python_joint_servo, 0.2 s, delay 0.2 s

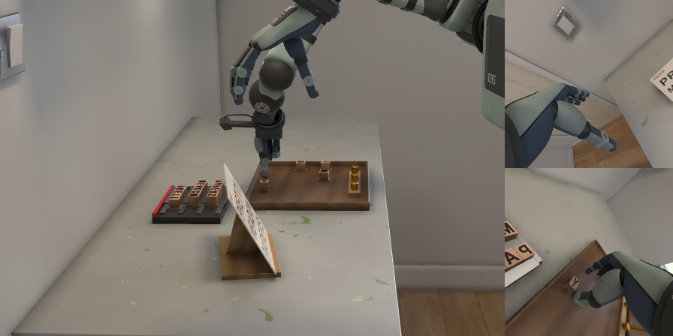R joints 118 8 5 93 48 -19 74, 481 -381 52, -1 1 -100, -13 -99 0, 24, tips 13 14 104, 13 65 105, 6 36 62, -8 33 56. L joints 157 33 38 109 51 -13 -21, 521 213 328, 0 0 -100, -100 0 0, 81, tips 13 10 103, 18 -89 104, 3 -89 105, -11 -90 102. Torso joints 726. Base. Camera 642 1304 540, -8 -96 -28, -100 9 -4
right.servo_j([2.055, 0.137, 0.081, 1.624, 0.834, -0.333, 1.295])
right.gripper.move(0.024)
right.move_thumb(0.013, 0.014, 0.104)
right.move_index(0.013, 0.065, 0.105)
right.move_middle(0.006, 0.036, 0.062)
right.move_ring(-0.008, 0.033, 0.056)
left.servo_j([2.738, 0.573, 0.671, 1.895, 0.882, -0.234, -0.365])
left.gripper.move(0.081)
left.move_thumb(0.013, 0.010, 0.103)
left.move_index(0.018, -0.089, 0.104)
left.move_middle(0.003, -0.089, 0.105)
left.move_ring(-0.011, -0.090, 0.102)
torso.move(0.726)
base.move(0.000, 0.000, 0.000)

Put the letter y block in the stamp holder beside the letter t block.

right.servo_j([2.024, 0.140, 0.077, 1.599, 0.826, -0.326, 1.294])
right.gripper.move(0.018)
right.move_thumb(0.013, 0.019, 0.104)
right.move_index(0.013, 0.060, 0.105)
right.move_ring(-0.008, 0.033, 0.055)
left.servo_j([2.737, 0.572, 0.671, 1.895, 0.881, -0.234, -0.365])
